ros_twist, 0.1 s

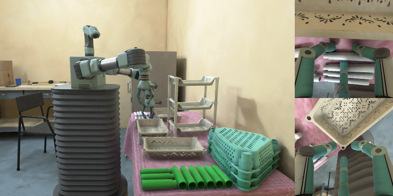R 402 -113 189, 0 0 -100, -93 -37 0, 35, tips 0 -26 146, 22 13 146, -22 13 146. L 439 161 17, 0 0 -100, 64 -77 0, 40, tips 0 28 147, 24 -14 147, -24 -14 146. Base. Camera 410 -1449 459, 1 98 -17, 100 -1 1

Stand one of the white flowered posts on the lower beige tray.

right_twist: {linear: {x: 0.000, y: 0.000, z: 0.000}, angular: {x: 0.00, y: 0.00, z: 0.00}}
right_gripper: {position: 0.036}
right_thumb: {thumb_x: 0.000, thumb_y: 0.000, thumb_z: 0.000}
right_index: {index_x: 0.000, index_y: 0.000, index_z: 0.000}
right_middle: {middle_x: 0.000, middle_y: 0.000, middle_z: 0.000}
left_twist: {linear: {x: 0.000, y: 0.000, z: 0.000}, angular: {x: 0.00, y: 0.00, z: 0.00}}
left_gripper: {position: 0.033}
left_thumb: {thumb_x: 0.000, thumb_y: 0.000, thumb_z: 0.000}
left_index: {index_x: 0.000, index_y: 0.000, index_z: 0.000}
left_middle: {middle_x: 0.030, middle_y: 0.020, middle_z: -0.040}
cmd_vel: {linear: {x: 0.000, y: 0.000}, angular: {z: 0.00}}
